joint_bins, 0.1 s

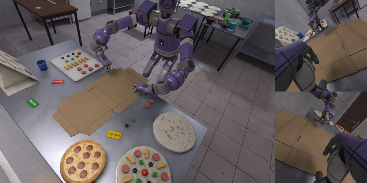R joints 92 37 -68 67 116 -59 -67, 597 -106 26, 5 25 -97, 19 95 26, 28, tips 16 17 107, 16 77 108, 6 44 74, -10 40 66. L joints 86 35 -46 52 106 -80 -79, 605 195 26, 4 -25 -97, -15 96 -26, 29, tips 16 -17 107, 16 -77 107, 6 -43 74, -10 -40 66. Torso joints 408. Base. Camera 1192 542 759, -59 -36 -72, -62 77 12

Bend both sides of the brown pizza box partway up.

126 126 128 126 128 129 126 74 128 128 128 128 128 128 128 128 128 128 128 128 127 127 128 125 128 129 125 75 128 128 128 128 128 128 128 128 128 128 128 128 128 128 128 128
